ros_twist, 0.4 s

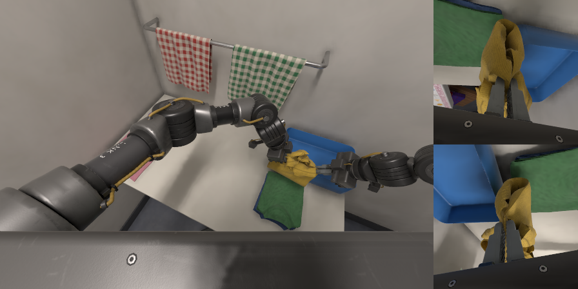R 384 -392 195, 39 32 -86, -87 43 -23, 5. L 439 -271 195, 0 -51 -86, 91 -36 21, 6. Base. Head 0 56. Camera 122 -1 758, 56 0 -83, 0 -100 0

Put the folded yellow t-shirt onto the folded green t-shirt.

right_twist: {linear: {x: -0.040, y: 0.018, z: -0.050}, angular: {x: -0.09, y: -0.06, z: 0.46}}
right_gripper: {position: 0.000}
left_twist: {linear: {x: -0.039, y: 0.018, z: -0.049}, angular: {x: 0.04, y: -0.12, z: -0.44}}
left_gripper: {position: 0.005}
cmd_vel: {linear: {x: 0.000, y: 0.000}, angular: {z: 0.000}}
head: {pan: 0.00, tilt: 0.00}
